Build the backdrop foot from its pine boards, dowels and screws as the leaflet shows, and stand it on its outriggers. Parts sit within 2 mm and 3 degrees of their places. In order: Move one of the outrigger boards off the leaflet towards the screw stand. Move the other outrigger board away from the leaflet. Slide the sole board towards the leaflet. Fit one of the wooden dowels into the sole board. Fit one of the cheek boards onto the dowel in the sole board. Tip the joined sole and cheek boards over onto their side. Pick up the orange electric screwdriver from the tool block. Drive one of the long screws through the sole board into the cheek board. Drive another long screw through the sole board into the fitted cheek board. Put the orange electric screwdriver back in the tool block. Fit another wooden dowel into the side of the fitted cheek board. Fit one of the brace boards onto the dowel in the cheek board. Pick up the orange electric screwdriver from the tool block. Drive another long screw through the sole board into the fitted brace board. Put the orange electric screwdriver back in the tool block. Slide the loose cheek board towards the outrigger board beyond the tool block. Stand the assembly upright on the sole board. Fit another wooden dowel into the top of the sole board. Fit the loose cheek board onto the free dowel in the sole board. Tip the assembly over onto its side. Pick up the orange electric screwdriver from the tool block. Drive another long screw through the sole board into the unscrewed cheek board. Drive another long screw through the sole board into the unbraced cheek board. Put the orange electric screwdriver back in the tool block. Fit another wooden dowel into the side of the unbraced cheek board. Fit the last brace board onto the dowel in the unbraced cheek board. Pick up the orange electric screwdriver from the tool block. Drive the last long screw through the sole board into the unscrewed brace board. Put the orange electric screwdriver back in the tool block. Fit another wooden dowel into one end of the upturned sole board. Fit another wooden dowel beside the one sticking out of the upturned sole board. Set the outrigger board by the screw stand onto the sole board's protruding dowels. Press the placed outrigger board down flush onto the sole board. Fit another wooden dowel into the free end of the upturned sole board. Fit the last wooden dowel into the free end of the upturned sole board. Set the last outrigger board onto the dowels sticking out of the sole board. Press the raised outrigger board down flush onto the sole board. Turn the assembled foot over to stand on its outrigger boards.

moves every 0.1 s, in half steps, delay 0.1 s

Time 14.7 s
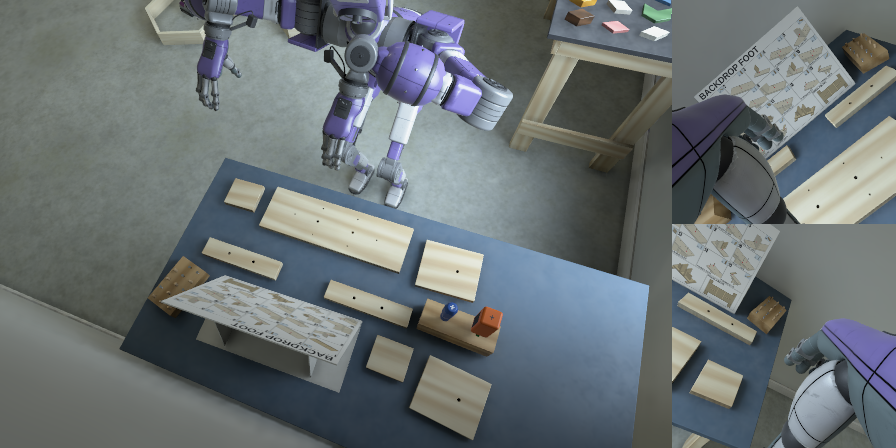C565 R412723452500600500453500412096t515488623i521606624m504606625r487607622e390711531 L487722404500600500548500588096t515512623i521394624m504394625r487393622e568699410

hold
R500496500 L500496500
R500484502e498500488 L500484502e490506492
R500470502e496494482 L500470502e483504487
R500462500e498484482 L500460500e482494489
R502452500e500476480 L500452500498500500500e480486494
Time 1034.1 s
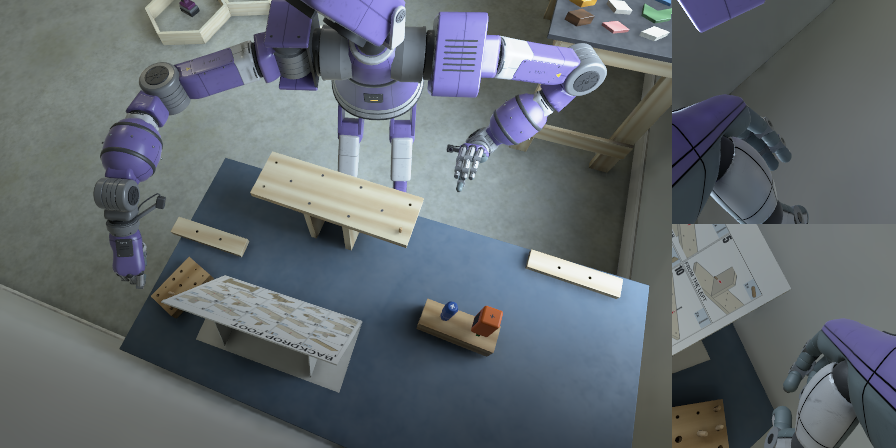C565 R365750334475597498510501401007t517531607i518563608m506543574r490540566e386700430 L560743387464502407515599496045t515483624i521424625m504423625r487424622e633714443

R477594486499512501500
R477596486499512501500
R480590486499510501500
R484580488500508503500e520530464
R490564493e518524470
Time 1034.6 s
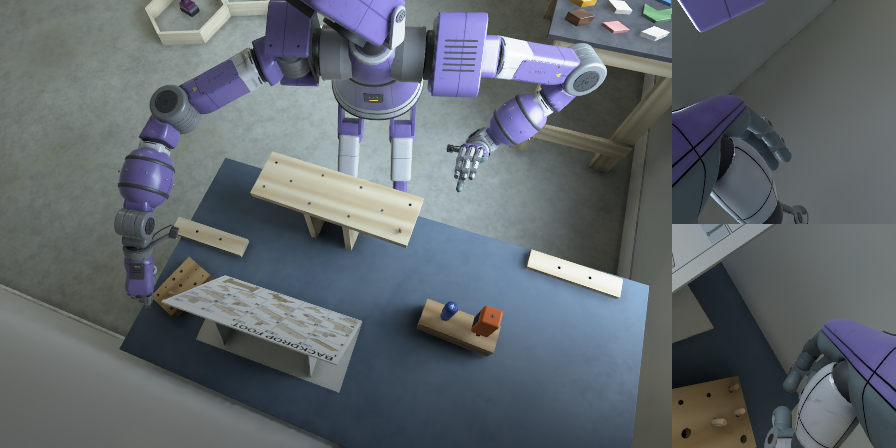C565 R359773330475597500500500400007t517531607i518563608m506543574r490540566e390708423 L560743387464502407515599496045t515483624i521424625m504423625r487424622e633714443

R496552496500502500500
R499536499
R500520500
R500510500
R500502500
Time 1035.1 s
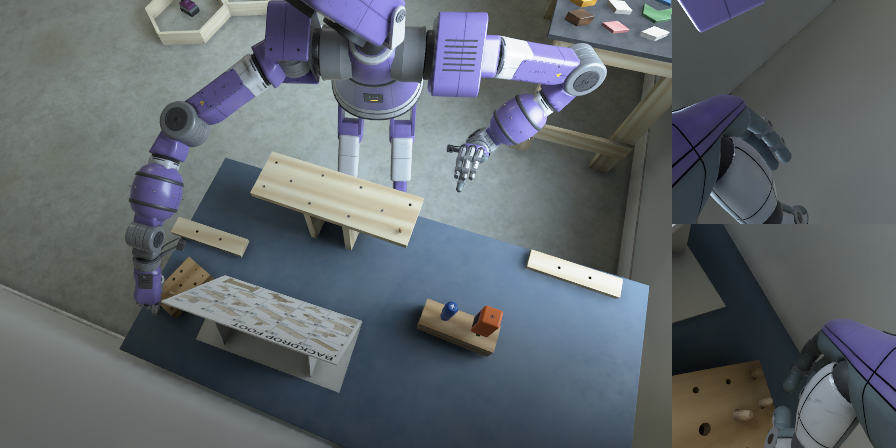C565 R358786329474597501498501400007t517531607i518563608m506543574r490540566e394713418 L560743387464502407515599496045t515483624i521424625m504423625r487424622e633714443

hold
hold
R500504500
R499508499
R500514497
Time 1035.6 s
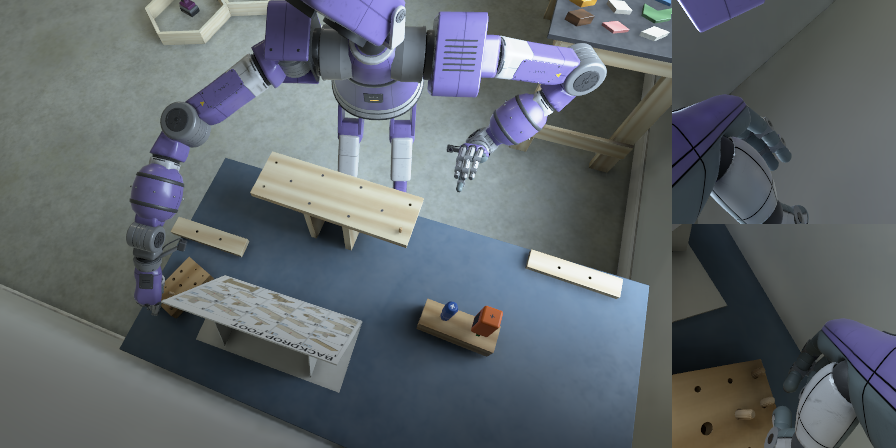C565 R358787329474597501498500400007t517531607i518563608m506543574r490540566e394714417 L560743387464502407515599496045t515483624i521424625m504423625r487424622e633714443

R500520497
R500522497
R500520497
R499514499
R500508500
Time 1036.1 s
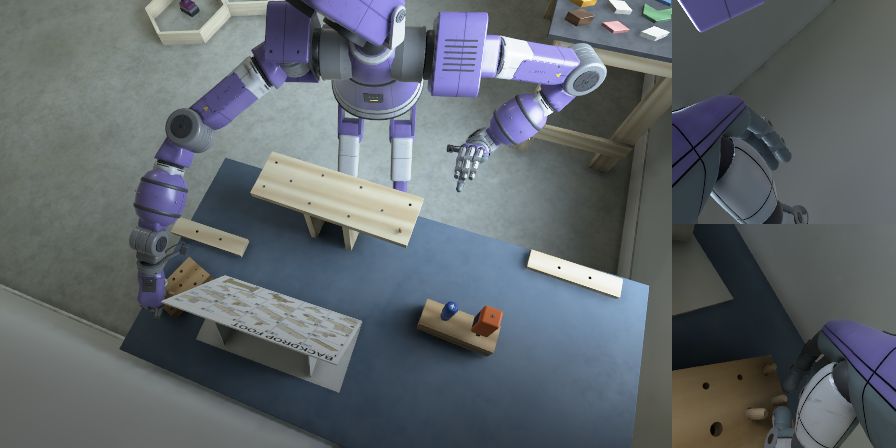C565 R358792329474597501498501400007t517531607i518563608m506543574r490540566e396717415 L560743387464502407515599496045t515483624i521424625m504423625r487424622e633714443

R500504500
hold
hold
hold
Rt500505500i500495500
hold
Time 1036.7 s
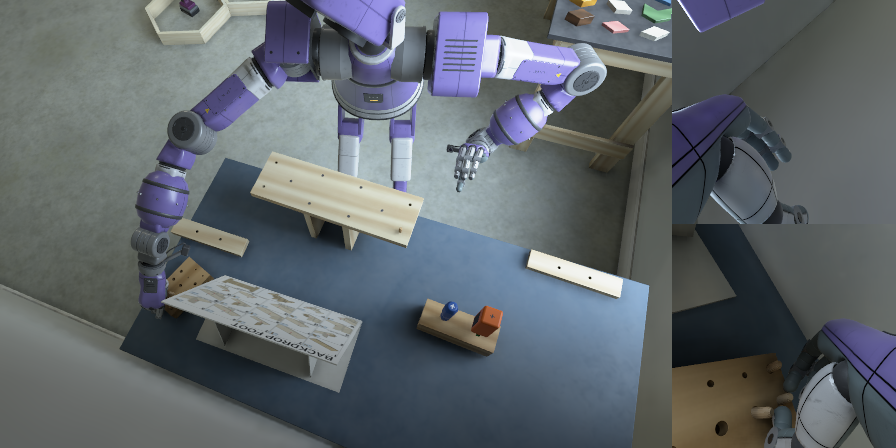C565 R358793329474597501498500400006t517531607i518562608m506543574r490540566e397718414 L560743387464502407515599496045t515483624i521424625m504423625r487424622e633714443

Ri500495500
Rt500502500i501495500
Ri501495500
Rt500502500i500497500
Rt500499499i500499499
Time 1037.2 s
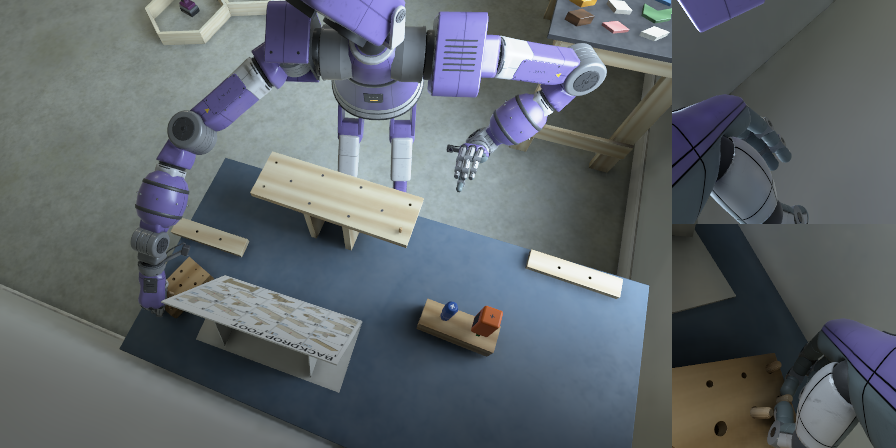C565 R358793329474597501498500400000t517535607i519555609m506543574r490540566e397718414 L560743387464502407515599496045t515483624i521424625m504423625r487424622e633714443

Rt501502497i501497497m500500498r500500498
Rt501504496i501495496m500500497r500500497
Rm500500497
Rt501505498i501494498m500500497r500500497
Ri501495498m500500497r500500497
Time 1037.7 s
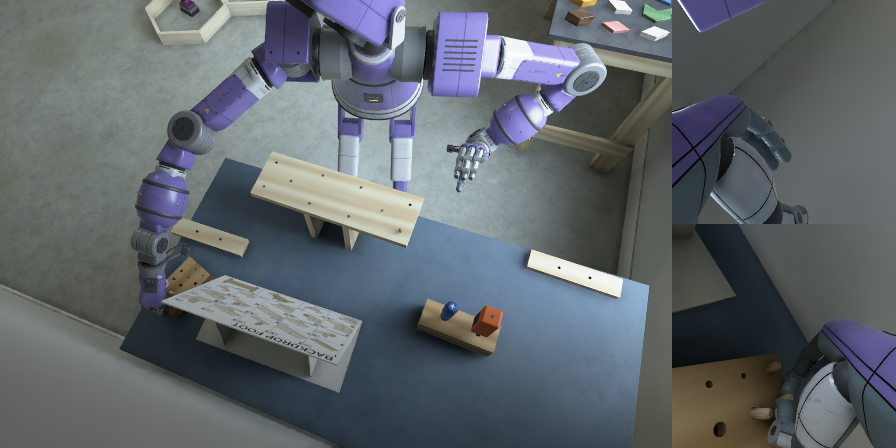C565 R357793329474597501498500400000t518536605i519555607m506543571r490540563e397718414 L560743387464502407515599496045t515483624i521424625m504423625r487424622e633714443

Rm500500497
Rm500500497r500500497
Rt501505498i501494497m500500497
hold
Rm500500497r500501497
hold
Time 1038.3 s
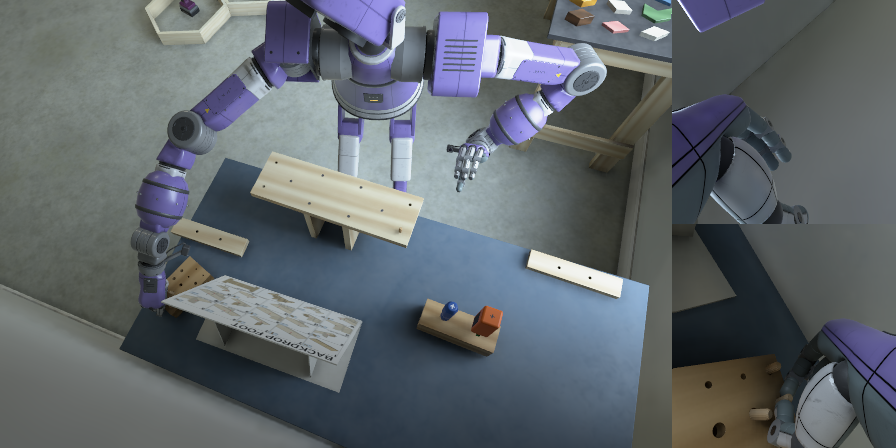C565 R358793329474597501498500400000t518536605i519554607m507544566r490540559e397718414 L560743387464502407515599496045t515483624i521424625m504423625r487424622e633714443

R500498500
R500494500m500501498r500501499
R500490500
R500486500
R501480499
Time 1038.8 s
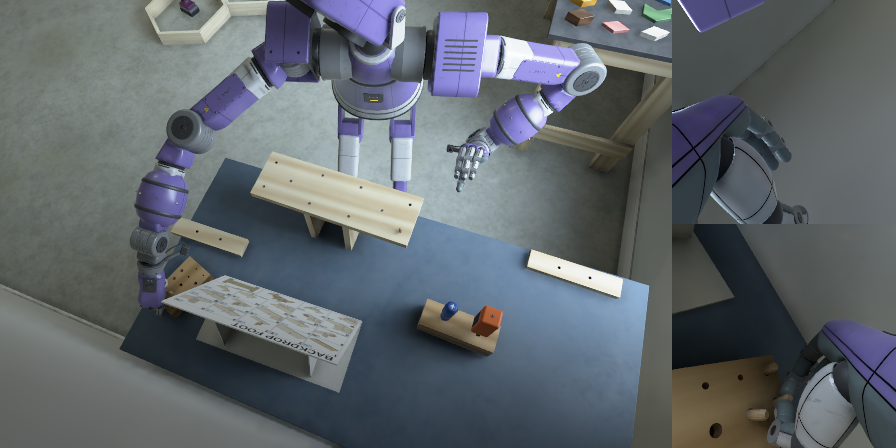C565 R357792329474597501498500400000t518536605i519554607m507544563r490542556e396717415 L560743387464502407515599496045t515483624i521424625m504423625r487424622e633714443

R500472500
R500466500
R500460500
R500466500
R500478500
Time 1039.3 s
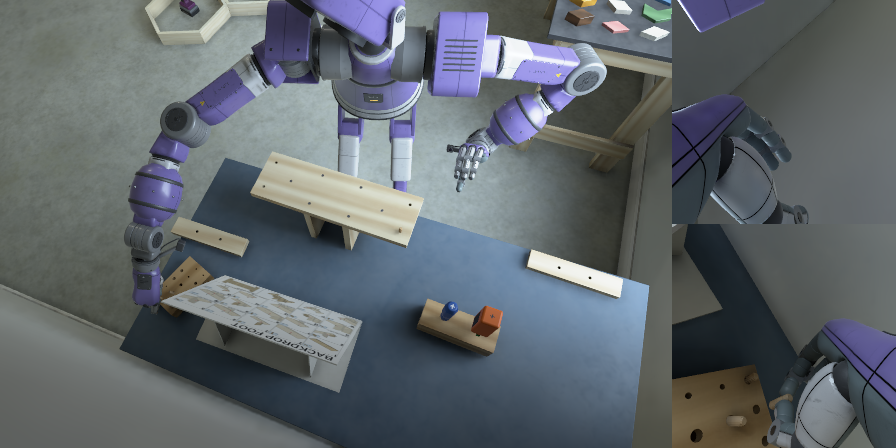C565 R357782329474597501498500400000t518536605i519554607m507545562r490542556e393712418 L560743387464502407515599496045t515483624i521424625m504423625r487424622e633714443

R500488500
hold
hold
R501488499
R501470499
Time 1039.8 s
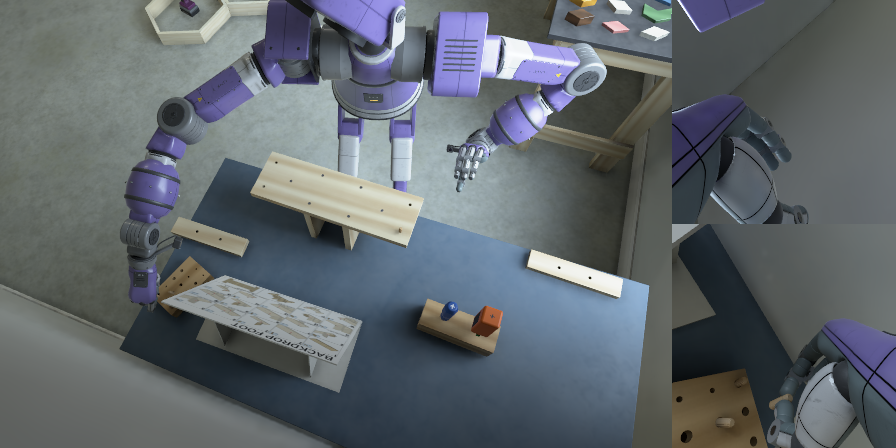C565 R357780329474597501498501400000t518536605i519554607m507545562r490542556e392711419 L560743387464502407515599496045t515483624i521424625m504423625r487424622e633714443

R500450500e490470513
R500438503
R500446500
R500464500
R500482500
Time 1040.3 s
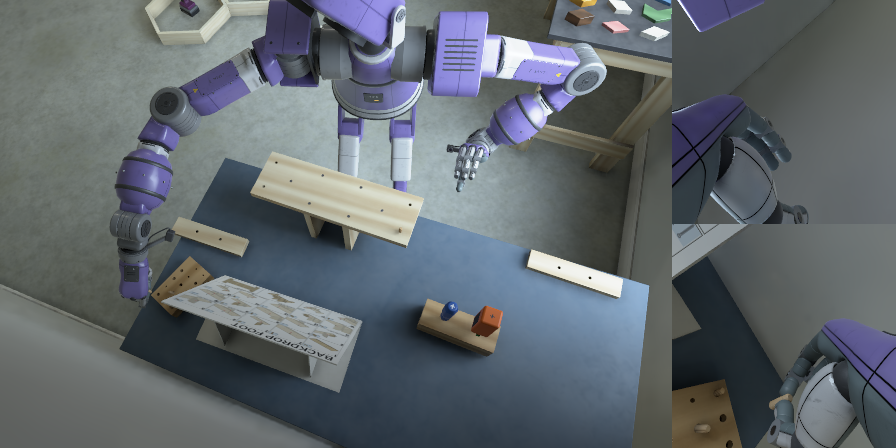C565 R358767329474597501498500400000t518536605i519554607m507545562r490542556e390705422 L560743387464502407515599496045t515483624i521424625m504423625r487424622e633714443

R500494500
hold
hold
B499501500
B493504500
B482509499
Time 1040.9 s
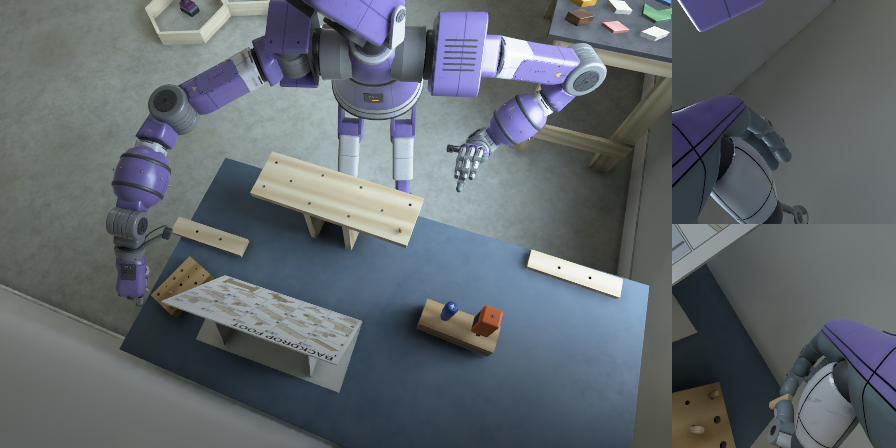C565 R358765329474597501498500400000t518536605i519554607m507545562r490542556e390704422 L560743387464502407515599496045t515483624i521424625m504423625r487424622e633714443

B470515499
B459520498
B450524498
B447526498
B448526498
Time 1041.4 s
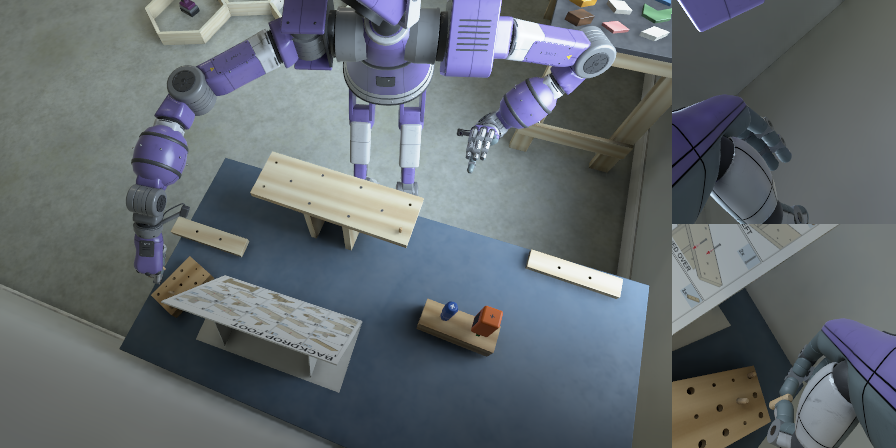C565 R368766346474597501497501400000t518536605i519554607m507545562r490542556e401704439 L571743403463502407515599496045t515483624i521424625m504423625r487424622e644714460

B450525498
B457522498
B467517499
B479510499
B492504500
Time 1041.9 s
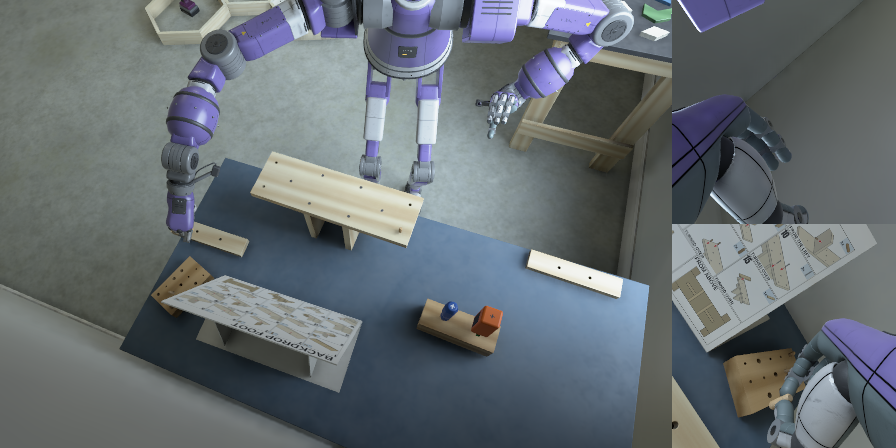C565 R383765372474597501497500400000t518536605i519554607m507545562r490542556e416704464 L587743427463501407515599496045t515483624i521424625m504423625r487424622e659714482

hold
hold
hold
hold
Rt500505499r500501500
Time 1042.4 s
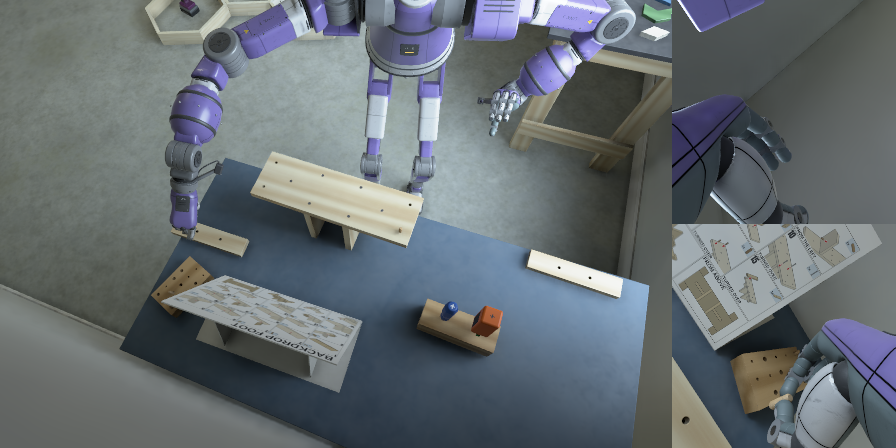C565 R384766372474597501497501400000t518536605i519554607m507545562r490542556e417704465 L587743428463502407515599496045t515483624i521424625m504423625r487424622e660714484

hold
hold
R513492501500498500500
R528480502500494500500
R547466502500488500500
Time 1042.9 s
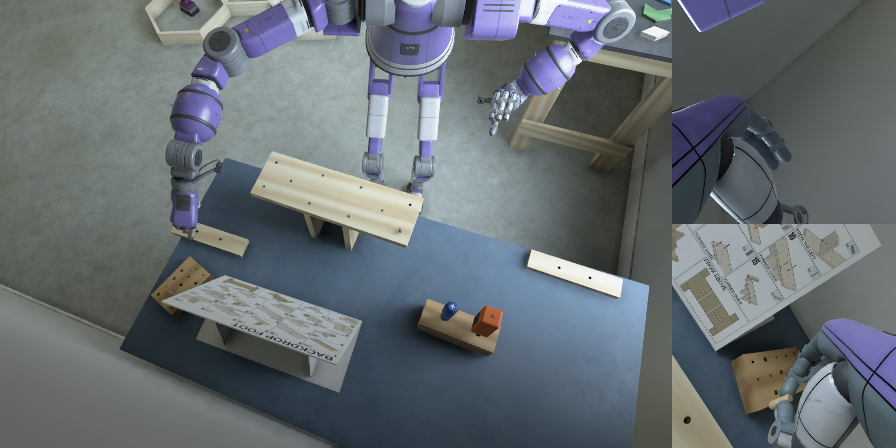C565 R386764373474597501498500400000t517536606i519554608m507545562r490543556e417703467 L587743428463502407515599496045t515483624i521424625m504423625r487424622e661714484

R565454503499486499500
R575448504500484497500
R581446504500482497500
R581444501500482497500
R579446503500482497500
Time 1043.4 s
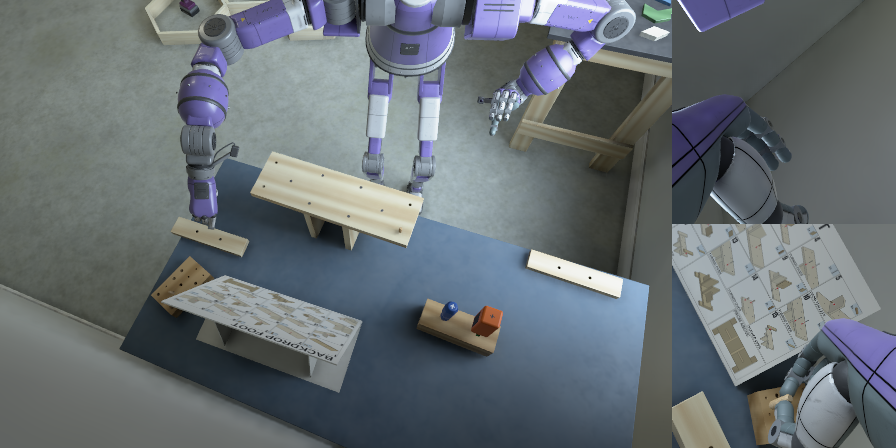C565 R405751373475597496513499401000t517536606i519554608m507545562r490543556e414699473 L587743428463502407515599496045t515483624i521424625m504423625r487424622e661714484

R581444504500482497500
R581448504501482499500e500482500
R584454501500480497500e501482496
R586466501500480497500
R589480504500480497500
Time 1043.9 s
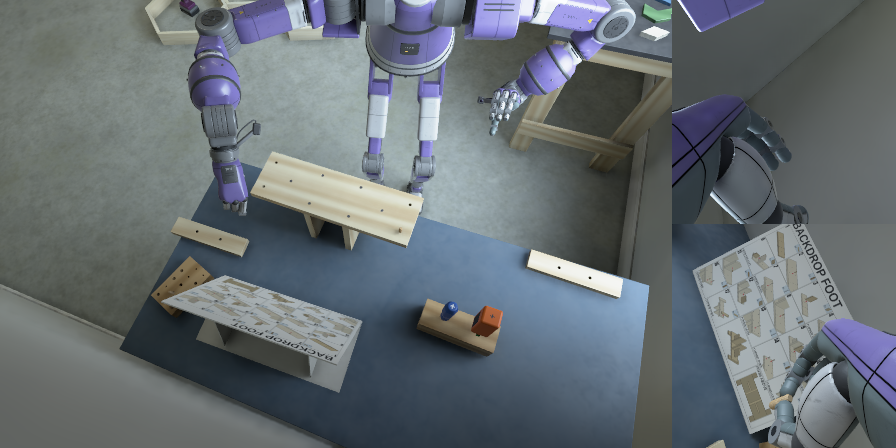C565 R428737374478597491530498405000t517536606i519554608m507545562r490543556e414695472 L587743428463502407515599496045t515483624i521424625m504423625r487424622e660715484

R595492503500480497500
R598498503500478497500
R595500503500478497500
R595500503499478499500e512496470
R598500503499478499500
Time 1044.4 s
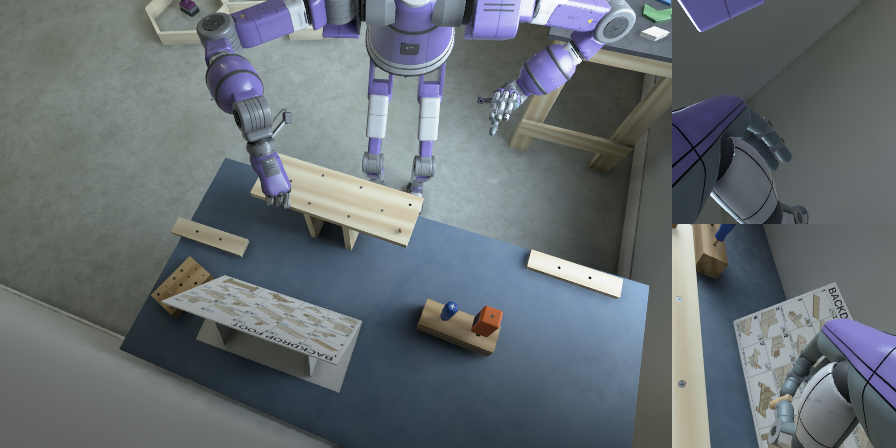C565 R454735374482597487549497413000t517536606i519554608m507545562r490543556e417696466 L587743428463502407515599496045t515483624i521424625m504423625r487424622e661714484

R598500503500478497500
R595500503500478497500
R598502503500478497500
R598502503500478497500
R598504503500478497500e529498454
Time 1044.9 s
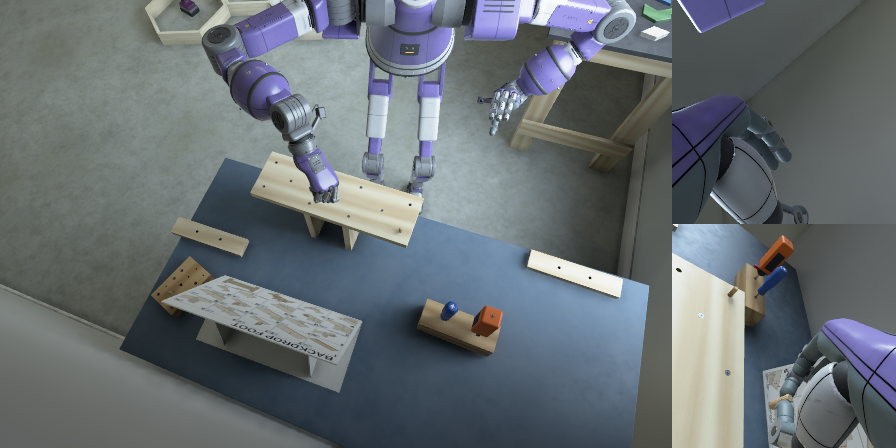C565 R481735375486598483566496425000t517536606i519554608m507545562r490543556e422697454 L587743428463502407515599496045t515483624i521424625m504423625r487424622e661714484

R595506503499480499500e532498453
R595510503499480499500e536504452
R592516503500478497500e541510453
R595518503500478497500e543512453
R593520502497480497500e545512454
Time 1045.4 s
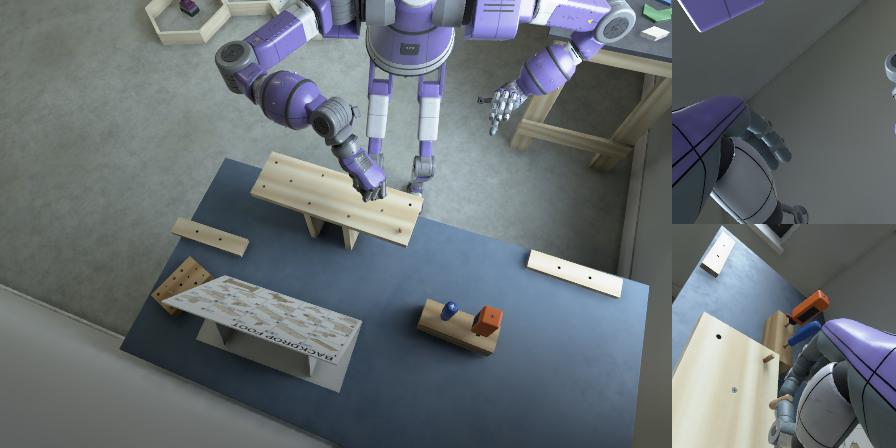C565 R505738376491598480578495438000t517536606i519554608m507545562r490543556e431697443 L587743428463502407515599496045t515483624i521424625m504423625r487424622e660714484

R589524504499480499500
R582524502499480499500
R558532502500486497500
R537540501500492497500
R514538499
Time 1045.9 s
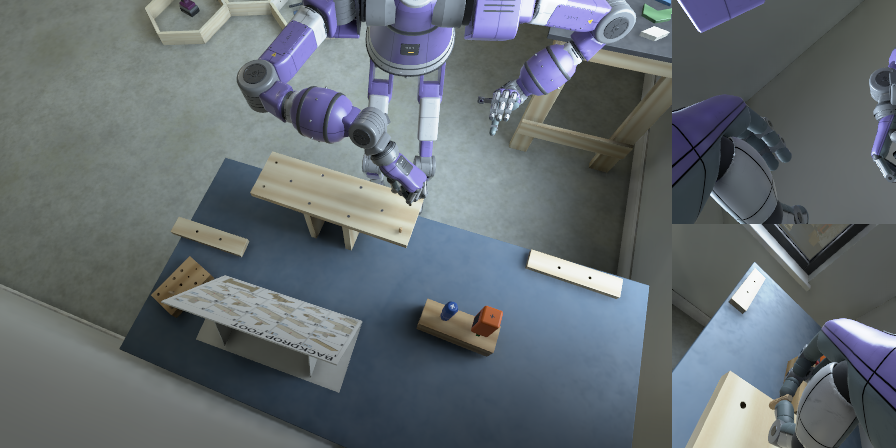C565 R529746376496598479588493453000t517536606i519554608m507545562r490543556e444703432 L587743428463502407515599496045t515483624i521424625m504423625r487424622e661714484

R503534500
R499524501
R499514501
hold
Rt502505498
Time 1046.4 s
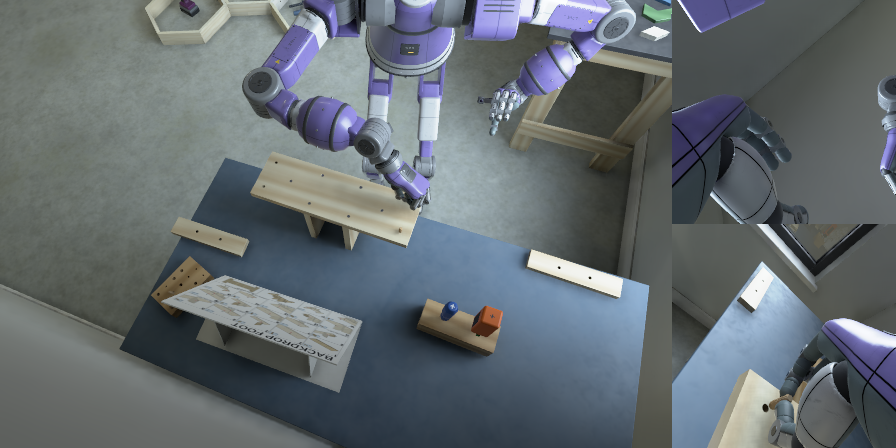C565 R530752376497598478588493454000t517536606i519554608m507545562r490543556e444706432 L587743428463502407515599496045t515483624i521424625m504423625r487424622e661714484

hold
hold
hold
R501502499
R501504499501500501500
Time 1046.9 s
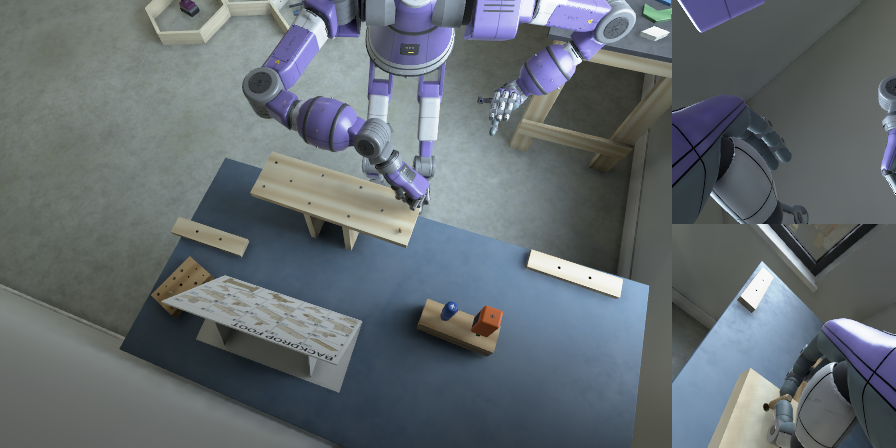C565 R530752376497598478588493454000t518536606i519554608m507545562r490543556e444706432 L587743428463502407515599496045t515483624i521424625m504423625r487424622e661714484

R500506500504498501500
R500508500
R500508500
R501508501
R501508501
